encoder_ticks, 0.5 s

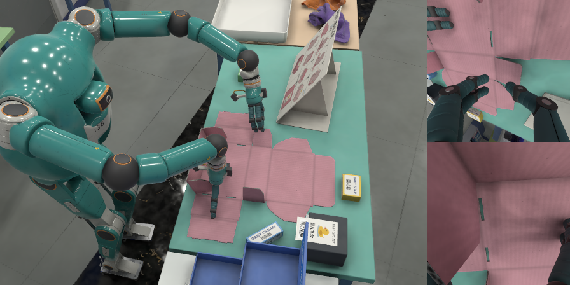R joints 90 36 -88 70 91 -70 -38, 547 -106 -4, 0 1 -100, 0 100 1, 126, tips 0 -102 125, 12 102 128, -12 102 128. L joints 82 45 -68 62 96 -59 -64, 652 143 72, 24 -38 -89, 10 92 -37, 28, tips 0 20 144, 12 -24 146, -12 -25 147. Torso joints 466. Base. Camera 750 -877 1139, -17 64 -75, 98 19 -6
3070,2463,1041,2844,3081,1253,1618,126,0,-102,125,12,102,128,-12,102,128,2985,2564,1274,2750,3140,1376,1317,28,0,20,144,12,-24,146,-12,-25,147,466,0,0,2048

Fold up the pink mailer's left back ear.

3065,2435,1022,2813,3070,1243,1621,126,0,-92,133,12,94,134,-12,95,134,2944,2551,1291,2698,3151,1390,1242,33,0,25,146,12,-24,146,-12,-25,146,465,0,0,2048
